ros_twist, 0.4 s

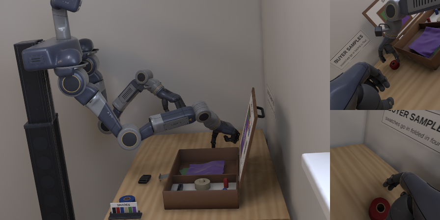R 653 -67 61, -3 34 -94, 96 27 7, 82, tips 15 -2 124, 24 95 126, 6 95 125, -10 40 66, -22 39 60. L 461 59 163, 15 -9 -99, -85 50 -17, 20, tips 15 -29 124, 21 -65 125, 4 -64 125, -12 -65 121, -27 -67 109. Base. Camera 374 -1828 696, 2 97 -25, 99 -5 -10

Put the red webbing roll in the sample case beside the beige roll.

right_twist: {linear: {x: 0.002, y: -0.003, z: -0.002}, angular: {x: 0.00, y: 0.00, z: 0.00}}
right_gripper: {position: 0.082}
right_thumb: {thumb_x: 0.000, thumb_y: 0.000, thumb_z: 0.000}
right_index: {index_x: 0.000, index_y: 0.000, index_z: 0.000}
right_middle: {middle_x: 0.000, middle_y: 0.000, middle_z: 0.000}
right_ring: {ring_x: 0.000, ring_y: 0.000, ring_z: 0.000}
right_little: {little_x: 0.000, little_y: 0.000, little_z: 0.000}
left_twist: {linear: {x: 0.000, y: 0.000, z: 0.000}, angular: {x: 0.00, y: 0.00, z: 0.00}}
left_gripper: {position: 0.021}
left_thumb: {thumb_x: 0.000, thumb_y: 0.000, thumb_z: 0.000}
left_index: {index_x: 0.000, index_y: 0.000, index_z: 0.000}
left_middle: {middle_x: 0.000, middle_y: 0.000, middle_z: 0.000}
left_ring: {ring_x: 0.000, ring_y: 0.000, ring_z: 0.000}
left_little: {little_x: 0.000, little_y: 0.000, little_z: 0.000}
cmd_vel: {linear: {x: 0.000, y: 0.000}, angular: {z: 0.000}}
